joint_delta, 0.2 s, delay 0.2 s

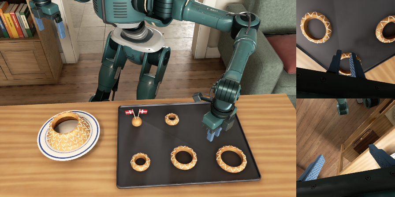R joints 98 47 -75 129 -72 103 -95, 317 -152 240, 0 0 -100, 0 100 0, 110. L joints 99 93 -106 88 -90 83 -115, 350 587 89, 1 0 -100, -94 34 -1, 22. Torso joints 363. Base. Camera 904 663 802, -59 -36 -72, -52 86 0

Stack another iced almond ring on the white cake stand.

L447504478338543434329500
